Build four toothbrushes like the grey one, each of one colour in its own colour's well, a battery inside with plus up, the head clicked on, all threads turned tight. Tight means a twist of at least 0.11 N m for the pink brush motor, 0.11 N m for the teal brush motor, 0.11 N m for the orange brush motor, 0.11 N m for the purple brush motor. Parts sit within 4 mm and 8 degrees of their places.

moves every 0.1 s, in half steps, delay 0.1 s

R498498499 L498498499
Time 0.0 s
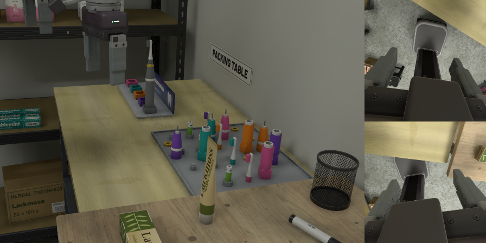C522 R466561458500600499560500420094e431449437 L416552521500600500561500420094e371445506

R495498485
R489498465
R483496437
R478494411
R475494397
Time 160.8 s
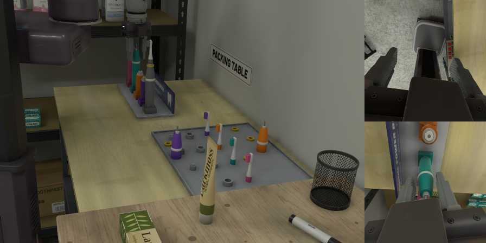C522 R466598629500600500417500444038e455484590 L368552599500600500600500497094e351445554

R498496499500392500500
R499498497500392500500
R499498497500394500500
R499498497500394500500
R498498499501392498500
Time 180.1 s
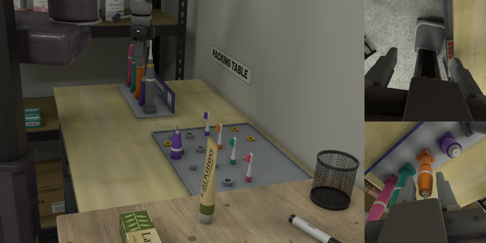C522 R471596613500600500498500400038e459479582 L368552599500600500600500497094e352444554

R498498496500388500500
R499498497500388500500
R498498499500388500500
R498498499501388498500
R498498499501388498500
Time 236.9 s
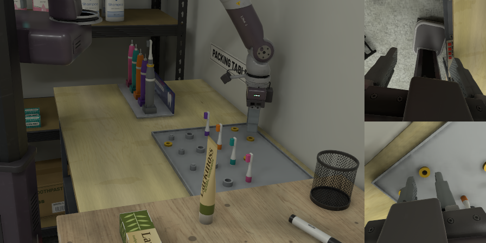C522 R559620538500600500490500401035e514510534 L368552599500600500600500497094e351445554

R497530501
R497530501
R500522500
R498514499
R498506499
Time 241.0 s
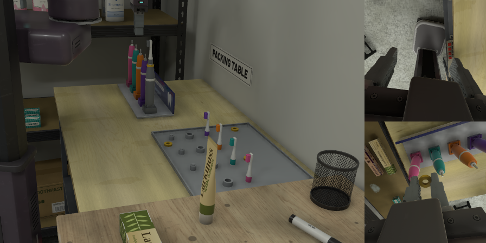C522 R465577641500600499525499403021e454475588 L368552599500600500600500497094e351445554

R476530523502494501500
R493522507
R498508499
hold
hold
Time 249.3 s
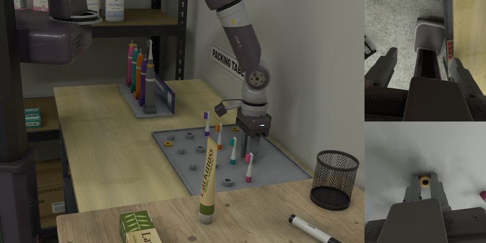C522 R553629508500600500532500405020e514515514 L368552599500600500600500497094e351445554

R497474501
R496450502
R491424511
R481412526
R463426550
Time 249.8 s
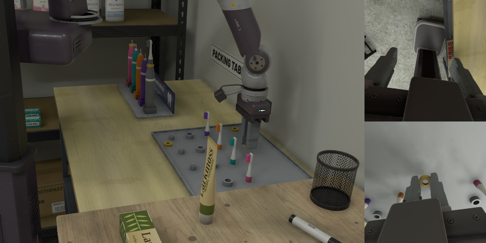C522 R552617509501600500532500405020e512505515 L368552599500600500600500497094e351445554

R447448573
R439464585
R438470586
R435472587
R435472587
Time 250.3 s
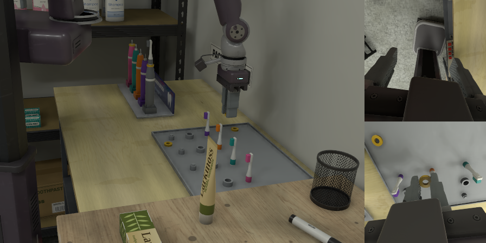C522 R538605529501600500532499405020e506487527 L368552599500600500600500497094e351445554

R435472587502498501500
R435472587
R435472587
R434472589
R434472589
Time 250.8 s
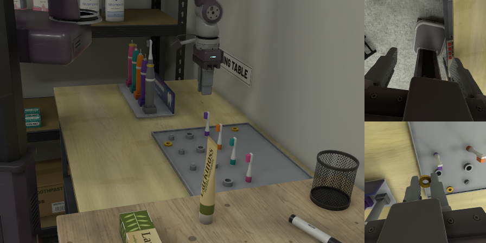C522 R521598552501600500533499406020e497477543 L368552599500600500600500497094e351445554

R435470587
R435470587
R435472587
R435472587
R434472589501498503500
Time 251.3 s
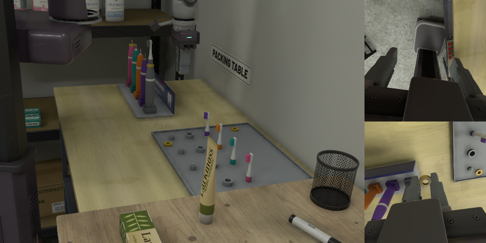C522 R505590575501600499533499406020e484470558 L368552599500600500600500497094e351445554

R434470589
R435470587
R434472586
R435472587503500502500
R434472586
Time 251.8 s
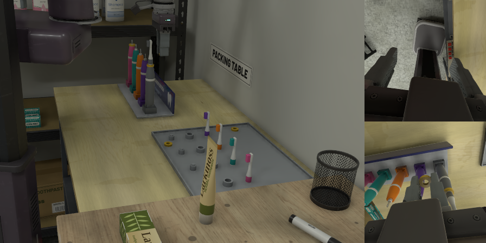C522 R488583598501600499534499406020e470466569 L368552599500600500600500497094e351445554

R434470586
R434470586501498503500
R437474585
R439488582
R442502577
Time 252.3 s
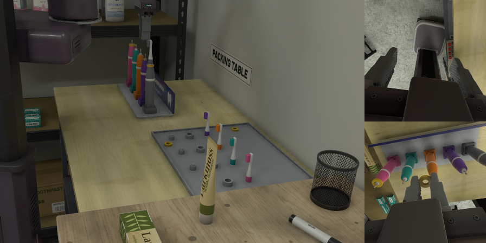C522 R472576621501600499534499406020e458466578 L368552599500600500600500497094e351445554

R462522549
R483536520
R495526504
hold
hold
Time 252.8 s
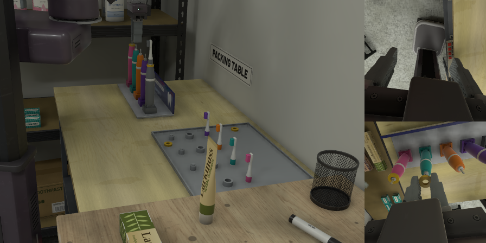C522 R466582630500600500534500406020e454472586 L368552599500600500600500497094e351445554

hold
hold
R498500499
R499500497
R498500496
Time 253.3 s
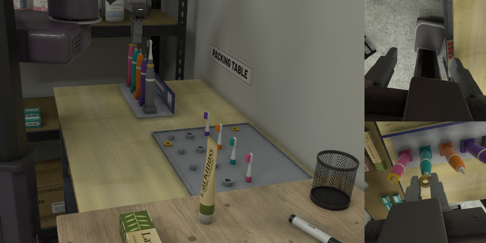C522 R466582630500600500534500406020e454472586 L368552599500600500600500497094e351445554

hold
R498498496
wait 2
R501500498
R501502498
R499506497
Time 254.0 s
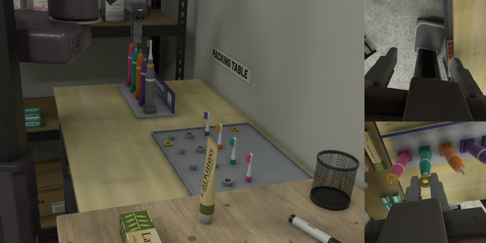C522 R466582630500600500534500406020e454473586 L368552599500600500600500497094e351445554

R499510497
R499514497
R498516499
R498516499
R499516497
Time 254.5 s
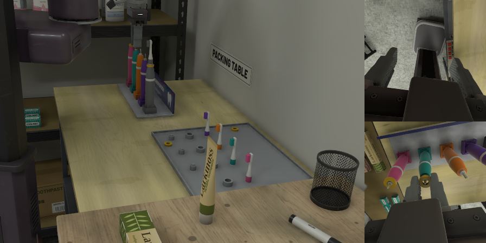C522 R466586629500600500534500406020e454475587 L368552599500600500600500497094e351445554

R499514497
R499510497
R499504497
hold
hold
R498502499500500500514
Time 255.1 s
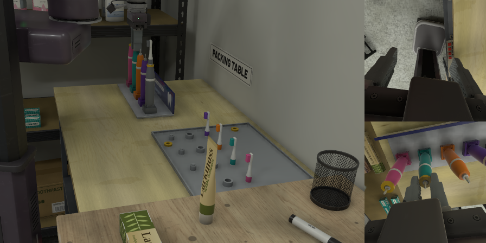C522 R466589629500600500534500406020e455477589 L368552599500600500600500497094e351445554

hold
hold
R499498497
R499484497500498500500
R499464497500494500500
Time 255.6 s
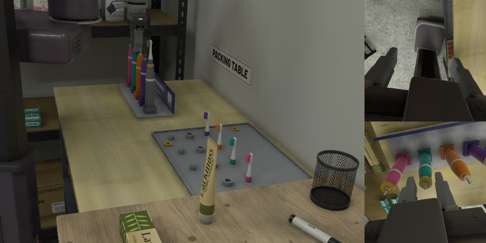C522 R466589629500600500534500406034e455477589 L368552599500600500600500497094e351445554

R505444492500486500500
R516430482500476500500
R536448466500470500500
R558490447500470500500
R572524435500472500500
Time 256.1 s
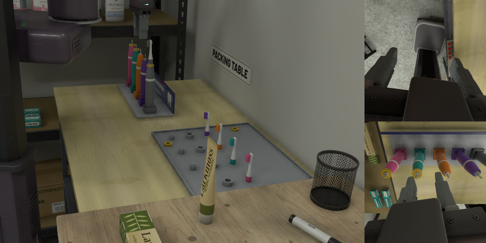C522 R471577624500600500552500414034e456468582 L368552599500600500600500497094e351445554

R576536432498474499500
R574538431499474497500
R573538430499474497500
R573538430499474497500
R573538430498474499500
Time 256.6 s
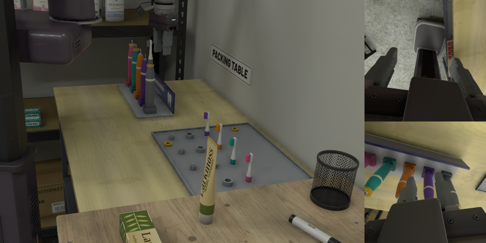C522 R491587607500600500571500430034e469471576 L368552599500600500600500497094e351445554

R574538428499474497500
R573538430499474497500
R573536430499474497500
R573536430499474497500
R573538430499474497500
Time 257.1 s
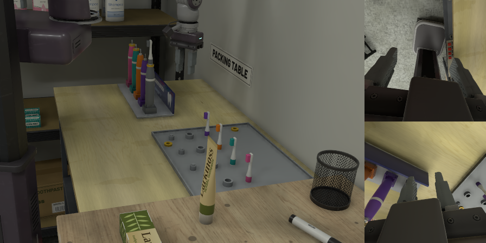C522 R511597589499600500586501449034e485478569 L368552599500600500600500497094e351445554

R573538430499474497500
R573538430499476497500
R573536430499476497500
R573536430498474499500
R573538430498474499500
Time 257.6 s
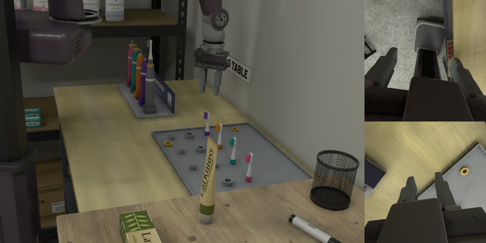C522 R530607571499600500596501471034e499488558 L368552599500600500600500497094e351445554

R573538433499474497500
R571540433499476497500
R556538445499480497500
R532536468499486497500
R513524487499492497500
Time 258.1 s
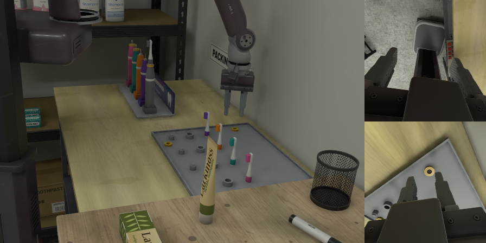C522 R547617556499600500600501490034e510502546 L368552599500600500600500497094e351445554

R503510495499496497500
hold
hold
hold
hold
hold
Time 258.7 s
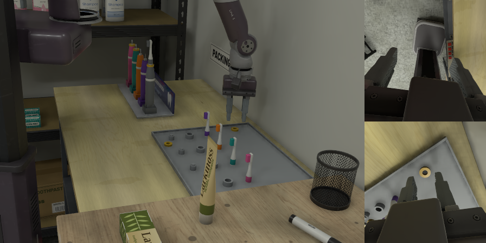C522 R549621555500600500600500494034e511506545 L368552599500600500600500497094e351445554

hold
R498496499
hold
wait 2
R497518501
R496536500
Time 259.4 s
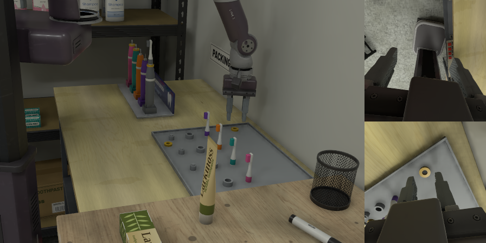C522 R549621555500600500600500494034e511506545 L368552599500600500600500497094e351445554

R497538498
R498528499
R498514499
hold
hold
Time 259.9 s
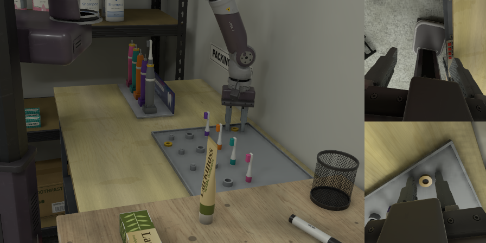C522 R549629555500600500600500494034e512513545 L368552599500600500600500497094e351445554

R498498499500500500466
hold
hold
hold
R498494499
R498474499500504500500
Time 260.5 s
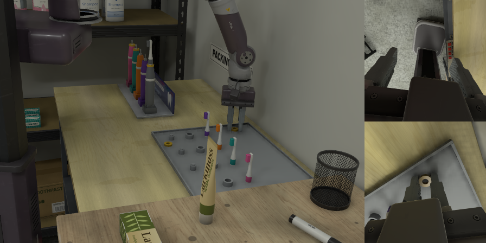C522 R549629555500600500600500494021e512513545 L368552599500600500600500497094e351445554

R497450501500510500500
R496424502500518500500
R491406504500524500500
R469408518502528501500
R448424538501530503500
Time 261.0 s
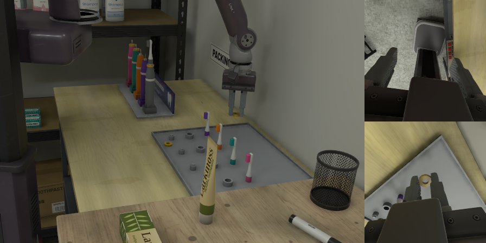C522 R548614555501600500598499482021e509500545 L368552599500600500600500497094e351445554

R429444552501530503500
R420458558501528503500
R417464561501528503500
R414468561501528503500
R414466561501528503500
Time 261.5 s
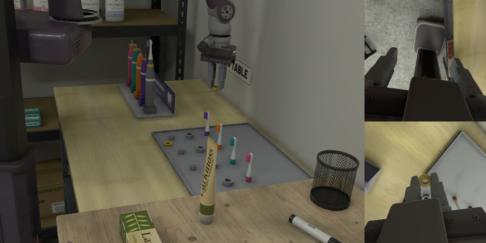C522 R531599569501600500590499457021e498483554 L368552599500600500600500497094e351445554

R414466561501528503500
R415466562502528501500
R414466561502528501500
R414466561501526503500
R414466561501526503500
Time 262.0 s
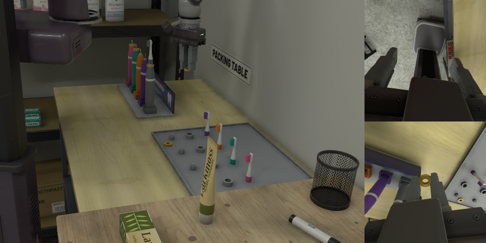C522 R511592583501600500578499437021e483472564 L368552599500600500600500497094e351445554

R414466561501528503500
R414466561501528503500
R414466561501528503500
R414468561501528503500
R415474560502528501500
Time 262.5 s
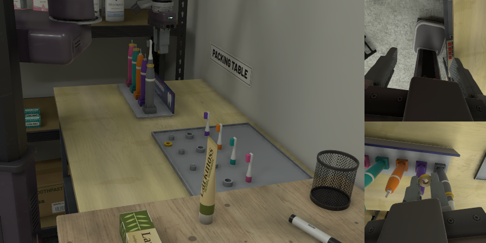C522 R489583600501600499559499420021e466466571 L368552599500600500600500497094e351445554

R421484557502526501500
R446504537501520503500
R473522516501514503500
R493520503502508501500
hold
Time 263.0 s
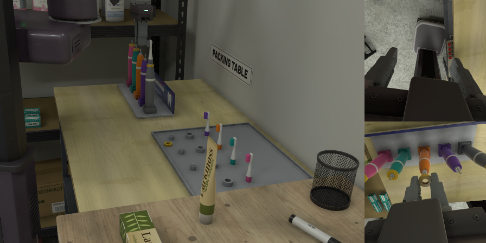C522 R471581613500600499539499408021e457466577 L368552599500600500600500497094e351445554

R499498497
hold
hold
hold
R498500499
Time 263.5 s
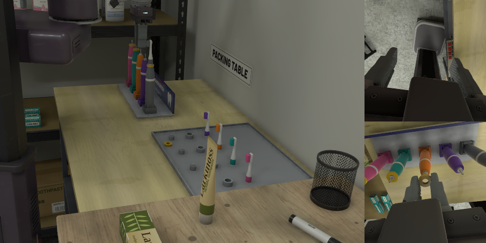C522 R471582613500600500538500408021e457467578 L368552599500600500600500497094e351445554

R497502498
R498506496
R498512496
R498516499
R498518499
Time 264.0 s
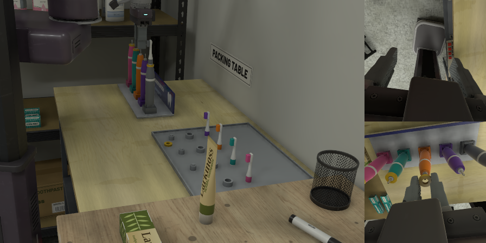C522 R471584613500600500538500408021e457468579 L368552599500600500600500497094e351445554

R499518497
R499516497
R499514497
R499510497
R498504499
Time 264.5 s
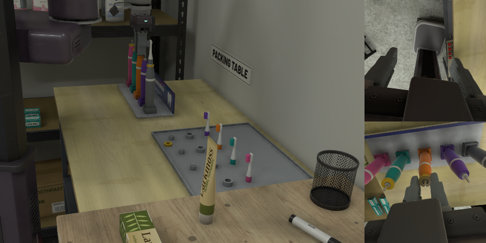C522 R471589613500600500538500408021e458471581 L368552599500600500600500497094e351445554

R498502499
hold
hold
R499502497500500500514
hold
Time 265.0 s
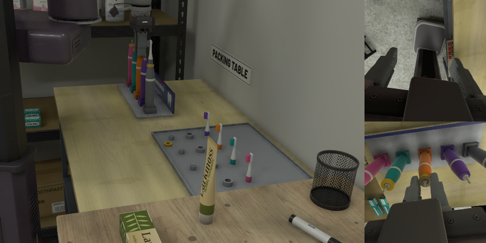C522 R471589613501600500538500408021e458472581 L368552599500600500600500497094e351445554

hold
hold
R499484497
R497464498
R498436496
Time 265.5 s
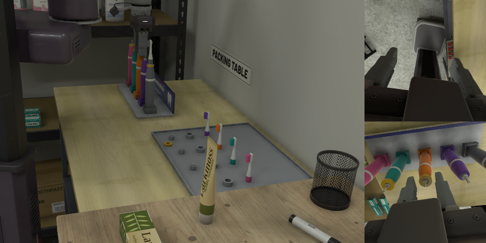C522 R471588613500600500538500408035e458471581 L368552599500600500600500497094e351445554

R500412493
R505402482
R510404461499498502500
R519422436499498502500
R526450415500498500500
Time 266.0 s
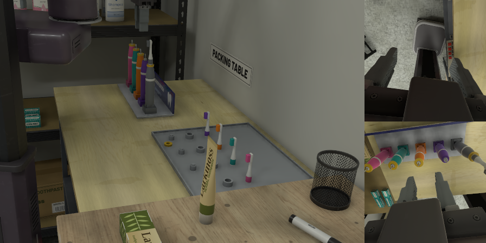C522 R472565608500600500539500408035e455457568 L368552599500600500600500497094e351445554

R530478401
R532498397
R533508395e512482455 Le500502500
R532510393
R531510394498498499500
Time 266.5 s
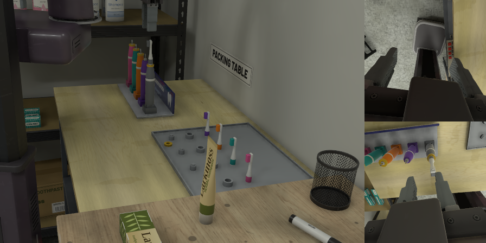C522 R480562582500600501540501408035e455449551 L368552599500600500600500497094e351445554

R531512394
R532512393497498498496
R532512393
R532512393
R531512392
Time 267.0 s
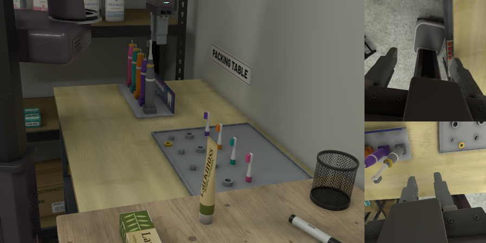C522 R489566555499600501541501409031e459448539 L368552599500600500600500497094e351445554

R531518394497498498500
R529530398
R525550409
R520572427
R514590448496498500500
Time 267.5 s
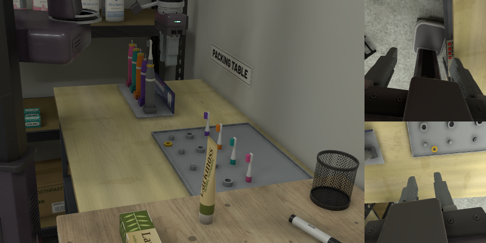C522 R497575530500600502542502409031e469452529 L368552599500600500600500497094e351445554

R507600467
R501604484
R499606494
R497606498499498497500
R497604498
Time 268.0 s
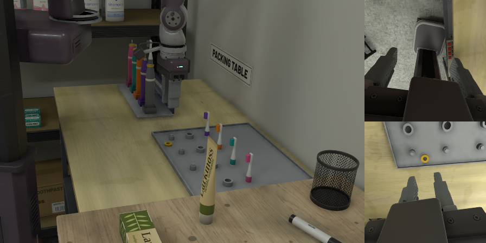C522 R499602524499600500543501410031e491473524 L368552599500600500600500497094e351445554

R496592500
R496568500
R496542500
hold
hold
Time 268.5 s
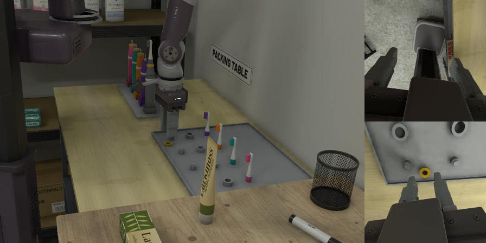C522 R499621524500600500544500410031e501494523 L368552599500600500600500497094e351445554

R498498499
hold
R500506500500500500504
R500518500
R500528500
